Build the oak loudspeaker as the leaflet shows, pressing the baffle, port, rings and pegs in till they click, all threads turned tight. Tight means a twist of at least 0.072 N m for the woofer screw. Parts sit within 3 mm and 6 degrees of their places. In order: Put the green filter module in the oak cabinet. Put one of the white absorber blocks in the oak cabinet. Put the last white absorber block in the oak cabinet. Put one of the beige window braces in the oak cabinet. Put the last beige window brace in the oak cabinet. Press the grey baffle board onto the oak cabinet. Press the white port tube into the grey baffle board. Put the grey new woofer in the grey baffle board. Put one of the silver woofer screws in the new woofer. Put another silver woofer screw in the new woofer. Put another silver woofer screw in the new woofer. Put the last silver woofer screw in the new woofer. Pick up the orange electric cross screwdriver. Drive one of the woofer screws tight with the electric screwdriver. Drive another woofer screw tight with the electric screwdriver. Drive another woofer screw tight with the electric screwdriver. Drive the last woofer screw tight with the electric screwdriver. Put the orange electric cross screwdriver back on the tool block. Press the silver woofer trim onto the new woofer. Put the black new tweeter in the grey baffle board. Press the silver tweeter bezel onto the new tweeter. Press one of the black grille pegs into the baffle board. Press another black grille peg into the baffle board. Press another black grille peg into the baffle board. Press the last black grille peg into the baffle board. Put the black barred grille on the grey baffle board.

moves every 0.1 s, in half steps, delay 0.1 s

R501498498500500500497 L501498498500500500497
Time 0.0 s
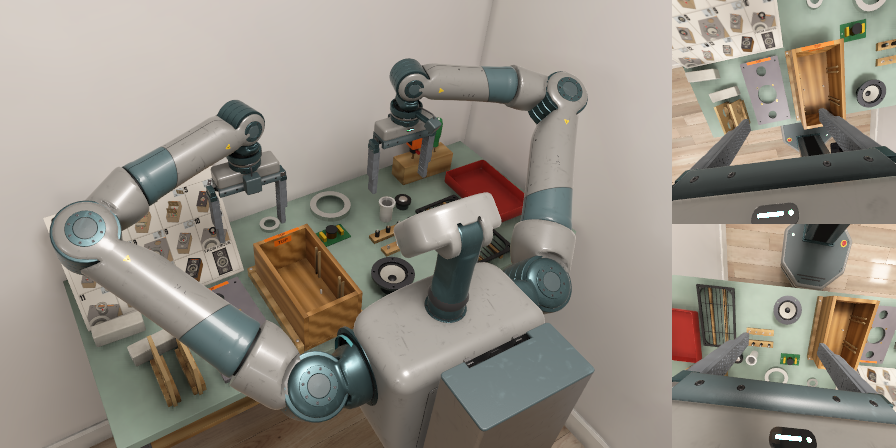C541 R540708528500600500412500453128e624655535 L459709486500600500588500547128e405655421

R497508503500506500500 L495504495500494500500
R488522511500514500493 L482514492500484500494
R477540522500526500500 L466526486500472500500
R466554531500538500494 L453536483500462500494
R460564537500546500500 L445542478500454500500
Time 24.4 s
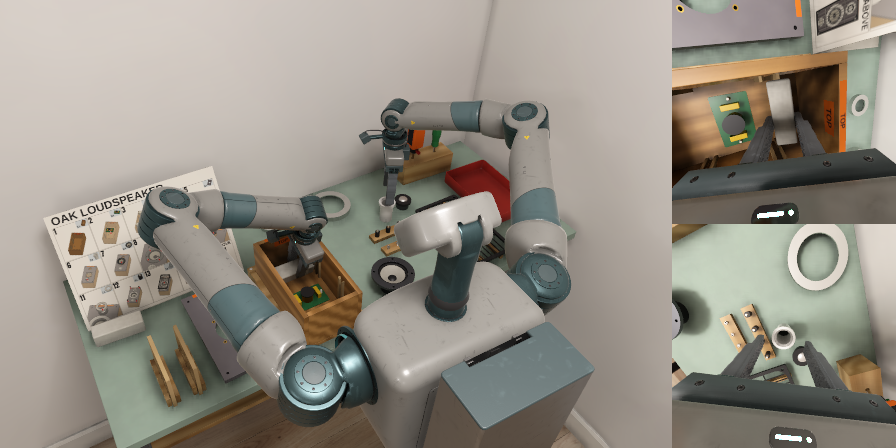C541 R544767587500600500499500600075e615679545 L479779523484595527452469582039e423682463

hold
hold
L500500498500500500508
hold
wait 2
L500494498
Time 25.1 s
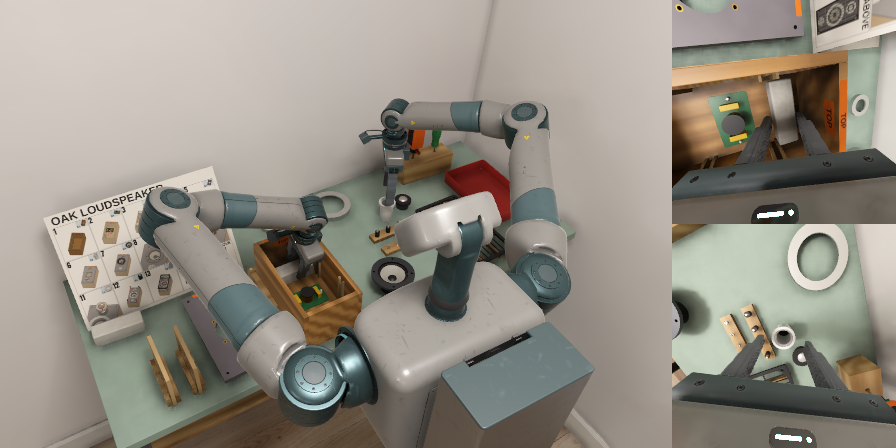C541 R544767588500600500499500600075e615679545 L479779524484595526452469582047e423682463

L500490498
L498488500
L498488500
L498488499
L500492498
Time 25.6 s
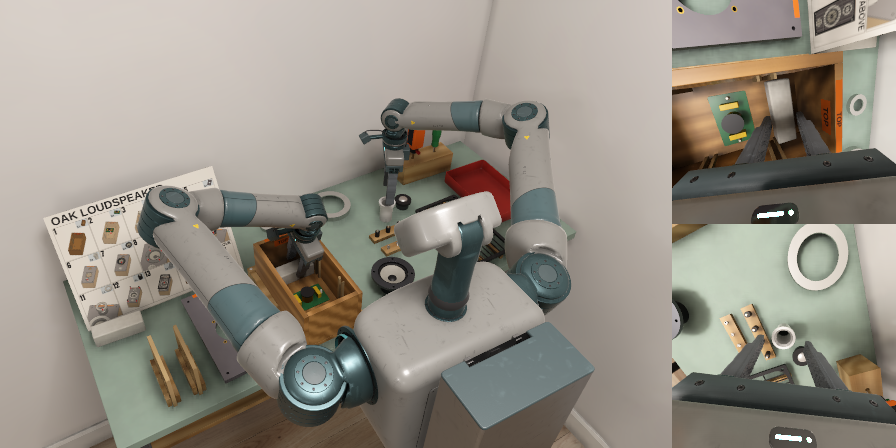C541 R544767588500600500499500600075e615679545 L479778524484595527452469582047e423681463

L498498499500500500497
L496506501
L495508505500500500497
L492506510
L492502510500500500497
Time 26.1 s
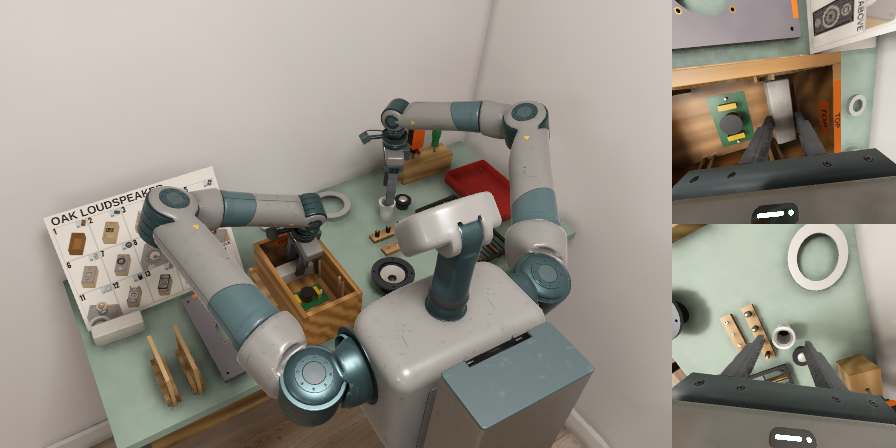C541 R544767588500600500499500600075e615679545 L478778525484595526452469582041e423682463

hold
L498498500502500500497
L500498498
hold
hold
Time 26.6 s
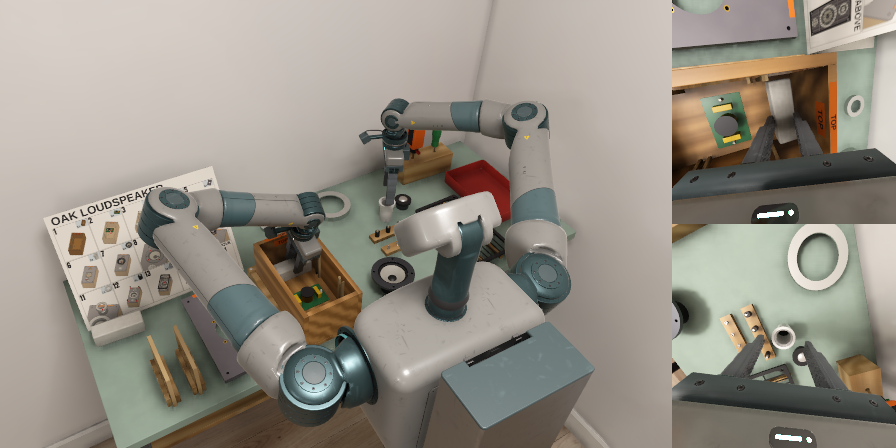C541 R544767588500600500499500600075e615679545 L477779526485595527452469582035e423682463

L502482493
L504464491
L505440488e504460491
L504422491
L501402496
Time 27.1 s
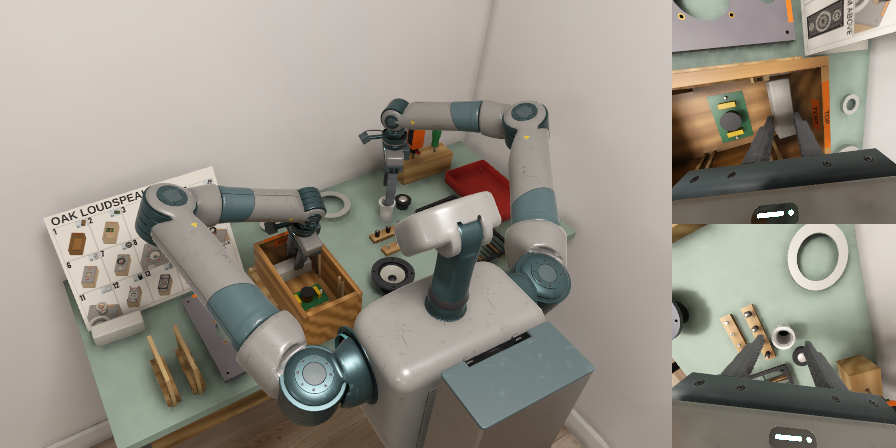C541 R543767588500600500499500600075e615679545 L478772525485595527452469582035e423679462

L497390495
L478394487498500500500
L453410475496500499506
L423442461493502496500e447478428
L397470449490502494505e432498414
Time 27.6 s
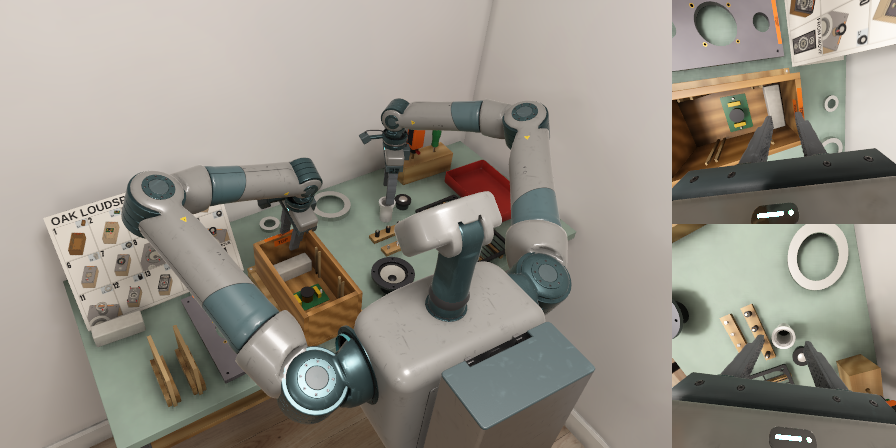C541 R544767588500600500499500600075e615679545 L473751523485595526452470582041e421666455

L383490442488502495500e426514407
L378500439488502495504e427522405
L376504440488502495500e432530406
L379506441490502494500e438530406
L379514441490502494500e445536410
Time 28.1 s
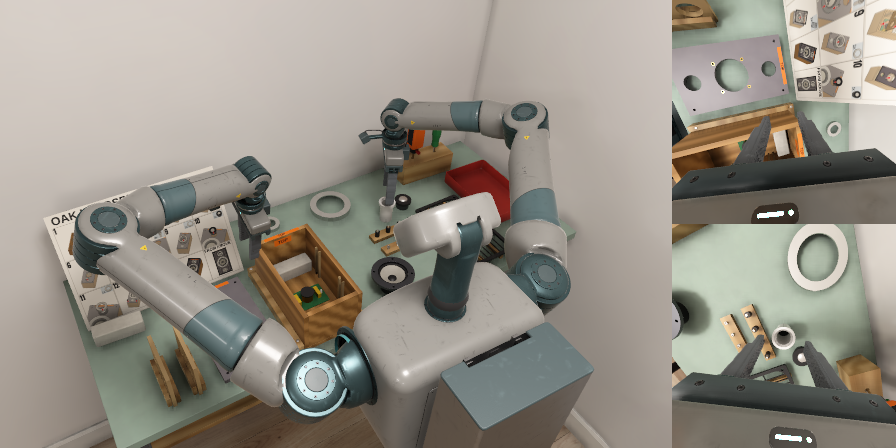C541 R543766587500600500499500600075e615679545 L448750511490598519452479585050e405668434

L379520441490502494505e455534416
L379526441491502496500
L381530443491502496500
L383532442491500498500
L383532442491500498504
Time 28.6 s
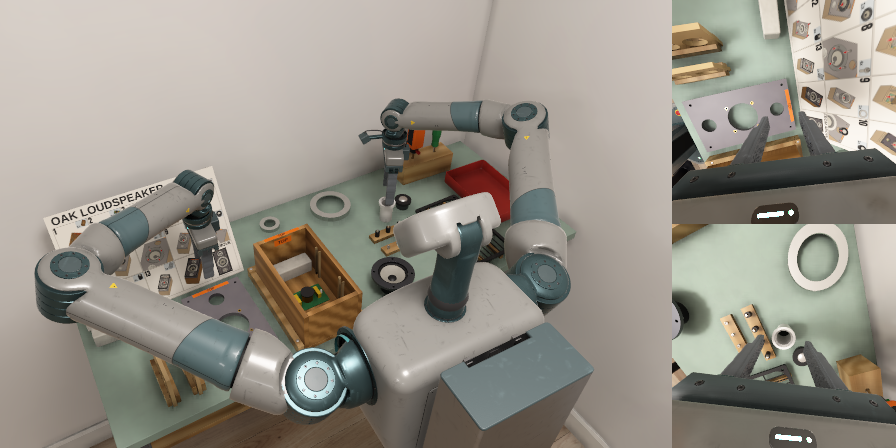C541 R543767587500600500499500600075e615680545 L422755499494599512453487587055e394676414

L381532443491502498500e479534439
L381532443491502496500e484528442
L381532445493502496500e487528454
L381530445493502498504e490526457
L383530444493502498500
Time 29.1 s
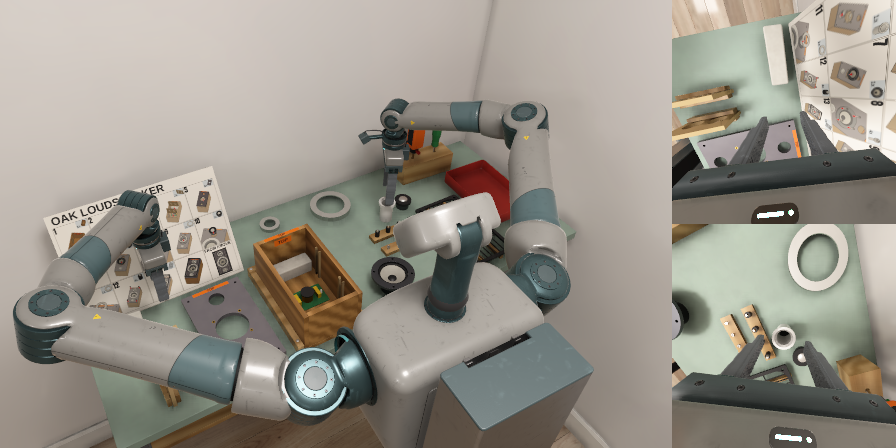C541 R543767587500600500499500600075e615680545 L399762488497600506454493588059e390683400

L385532444491502498500
L395532450
L413532457494502499500
L444532473
L474532486498500500503
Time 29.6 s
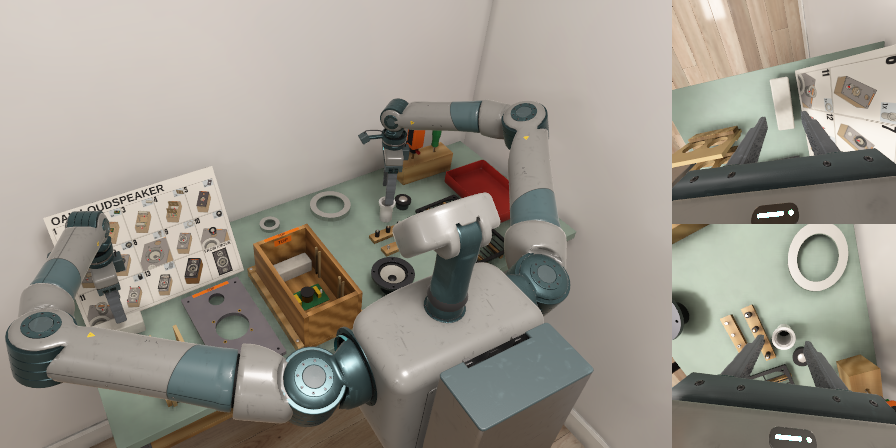C541 R543766587500600500499500600075e615680545 L374770477500600501455499589063e388689393

L493522496
hold
L502500500
hold
hold
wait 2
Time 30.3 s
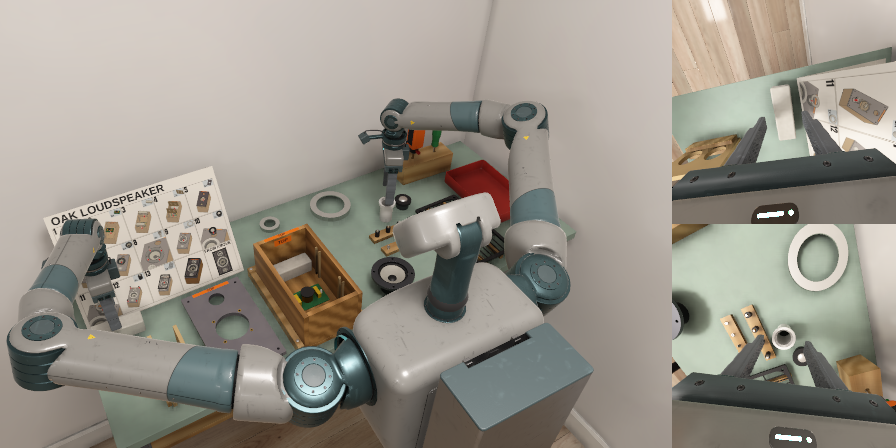C541 R543766587500600500499500600075e615680545 L371774476500600500455500589066e388691393

hold
hold
L506496501
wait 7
L502514500500500500497
L502528500
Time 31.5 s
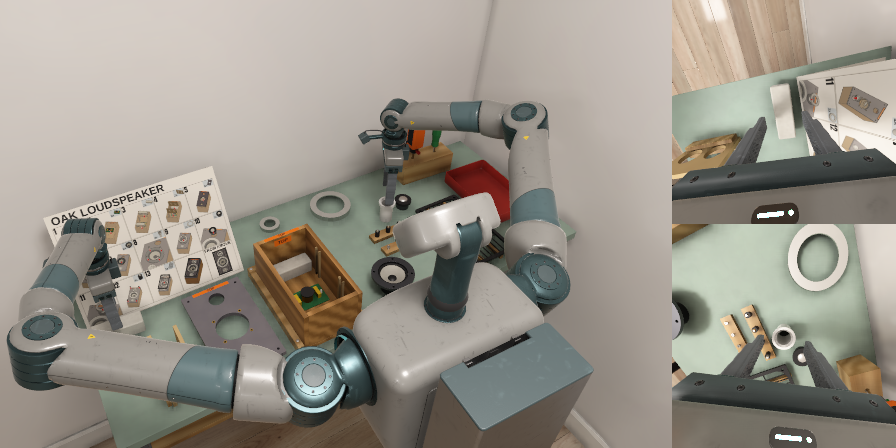C541 R543766587500600500499500600075e615680545 L372773476500600500455500589066e388691393

L502540500500500500497e500510516
L502542500
L501536498500500500497
L501526498
L501514498500500500496
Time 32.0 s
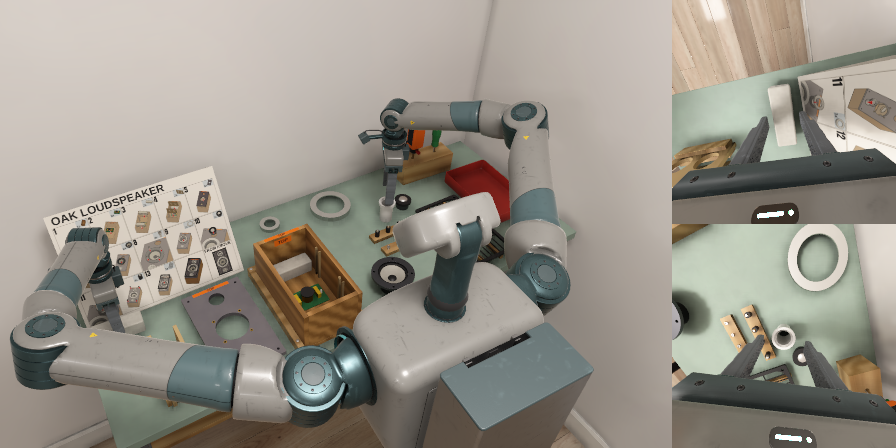C541 R543766587500600500499500600075e615679545 L372781476500600500455500589058e388693394

hold
L502500500
hold
L502498500500500500497
hold
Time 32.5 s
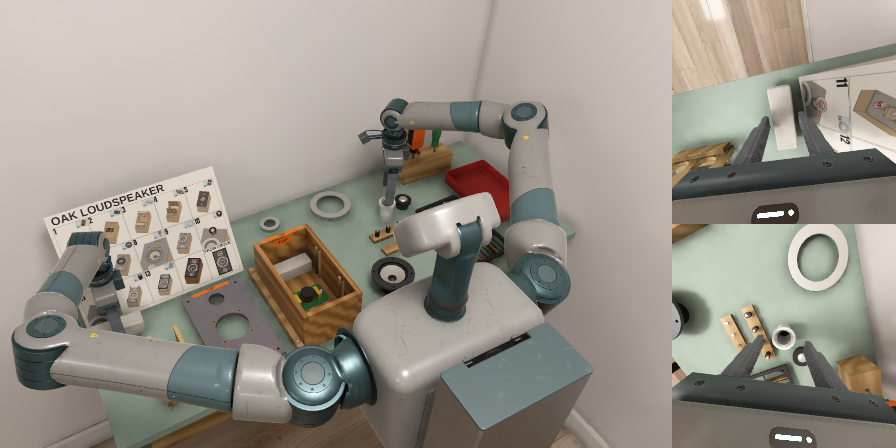C541 R543766587500600500499500600075e615679545 L372783476500600500455500589054e387694395

L502498500500500500497
hold
L501498498500500502497
hold
L501496498500500500497
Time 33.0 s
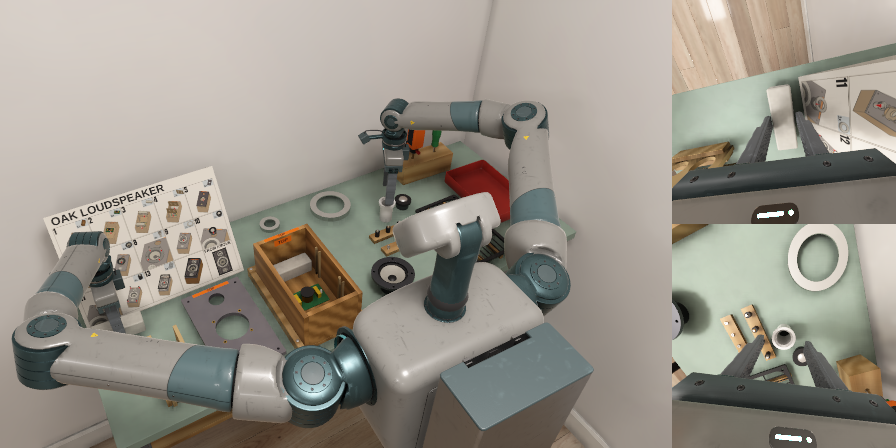C541 R543766587500600500499500600075e615679545 L372783476500600500455500589045e388694395

hold
L502496500500500500497
L504498499
L504498499500500500497
hold
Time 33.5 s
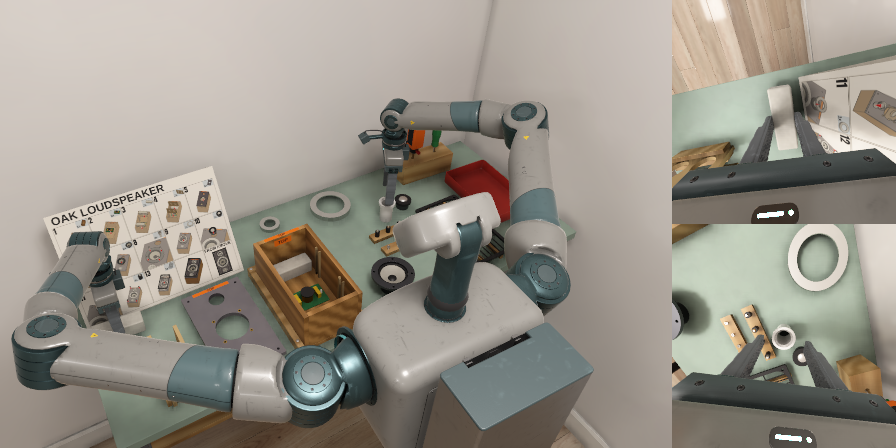C541 R543766587500600500499500600075e615679545 L372783476500600500455500589040e387694395

hold
hold
L502476500
L506452499
L523430501
L550424502498500499500
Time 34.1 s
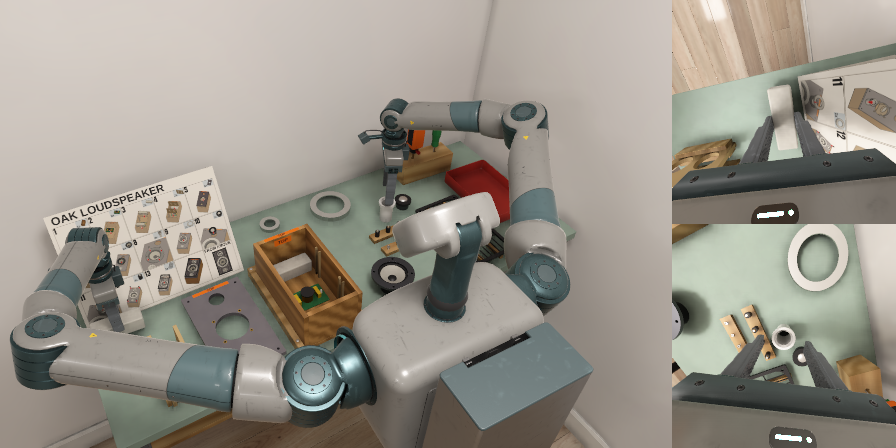C541 R543767587500600500499500600075e615679545 L372779476500600500455500589039e388693394

L581426505493500498500
L607434507491498496500e508460525
L622438509491498496500
L626440508490498494500
L628440508488498495500
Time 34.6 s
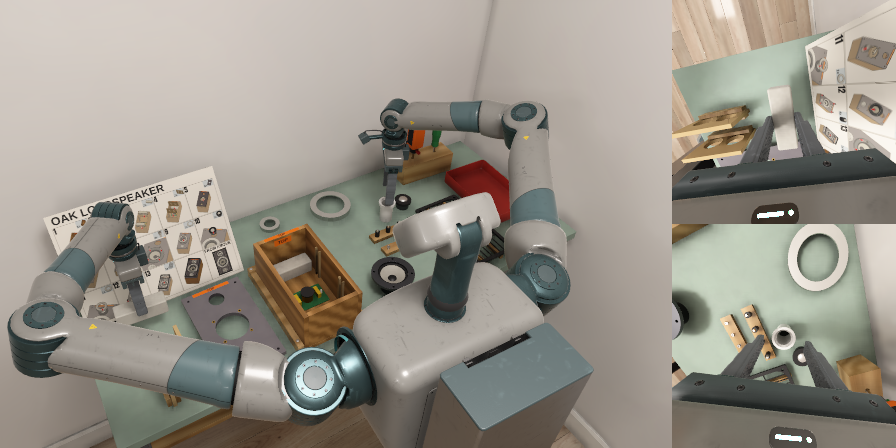C541 R543767587500600500499500600075e615680545 L391765478502600496454505589039e389686395

L628442508488498493500
L629442507490498494500
L628442508490498494500e520460557
L628442508490498494500e523456560
L629442507490498492500e529452567
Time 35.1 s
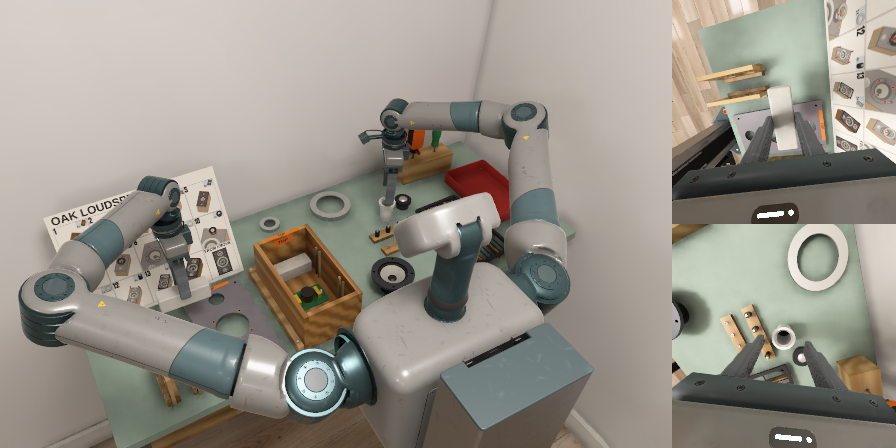C541 R543767587500600500499500600075e615680545 L418752480506599488453513587039e391678404

L629446507490498492500
L632450509490498494500
L634462508492498494500
L636472510492498494500
L638484509492498494500e545472582
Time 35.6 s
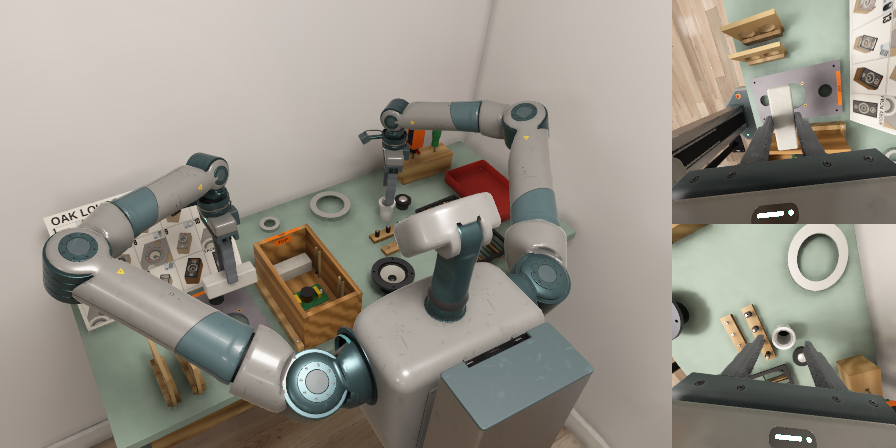C541 R543767587500600500499500600075e615679545 L443743482509598482453520586039e398668418

L638492509493498496500
L638496509495498495500
L638498509495498495500
L638498509495498495500e563484590
L634500508495498495500e567486587
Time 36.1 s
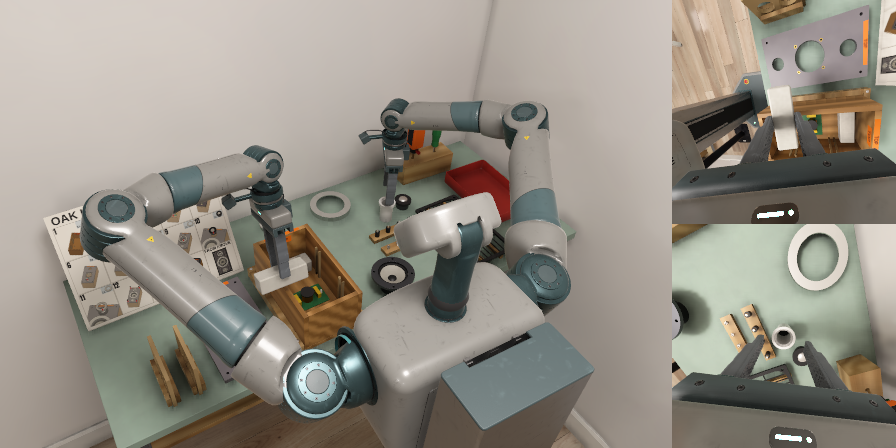C541 R543767587500600500499500600075e615680545 L473741484512597477452526584039e409663436

L619508508495498495500e562492577
L596518505
L561526504497498497500
L529530499
L508522498
